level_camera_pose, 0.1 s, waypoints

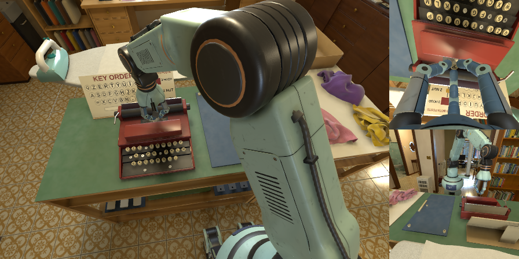R -146 522 420, 0 100 5, -98 -1 19, 13, tips 0 -14 147, 12 7 147, -13 7 147. Base. Head -8 56. Camera 1515, 0 83 56, 100 0 0
R464630355500600505402499519013t500500500i500500500m500500500 B500500500 E500500

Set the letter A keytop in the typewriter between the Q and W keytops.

R454630345500600505400500493000t500502499i497498499m502499499 B499500500 E500499
